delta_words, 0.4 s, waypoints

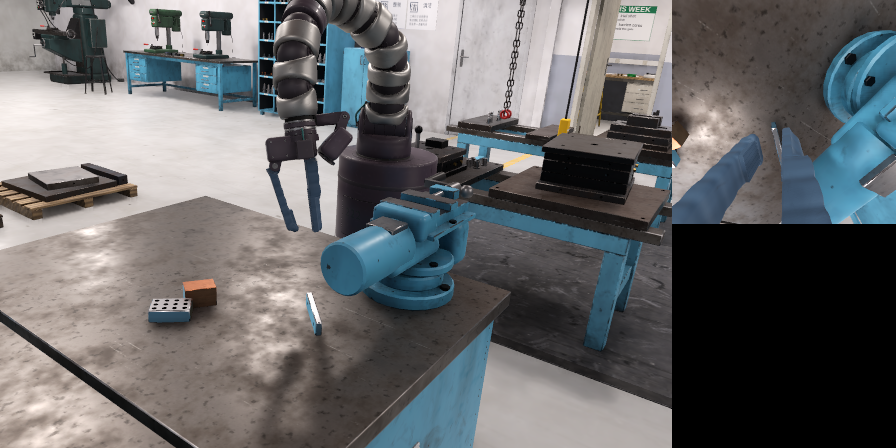R -29 384 1051, 17 96 -24, 97 -12 19, 28. Camera 1371, 2 34 94, 100 -5 0

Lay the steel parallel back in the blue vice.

done
